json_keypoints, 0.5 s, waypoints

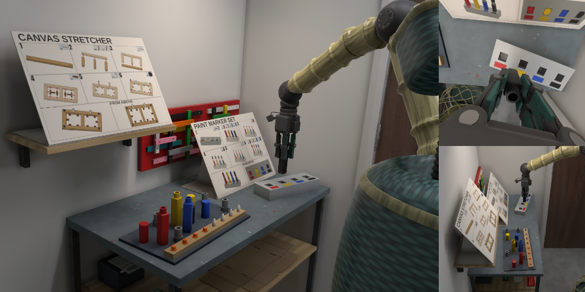R 745 -456 974, -1 0 -100, -3 -100 0, 25. Base. Camera -167 715 1368, 71 -65 -25, -66 -75 5
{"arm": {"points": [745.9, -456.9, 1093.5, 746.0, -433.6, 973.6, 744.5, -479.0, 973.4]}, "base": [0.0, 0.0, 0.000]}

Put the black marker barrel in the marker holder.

{"arm": {"points": [764.5, -623.8, 1083.4, 764.9, -607.0, 963.3, 761.6, -641.8, 963.5]}, "base": [0.1, 0.0, 0.000]}
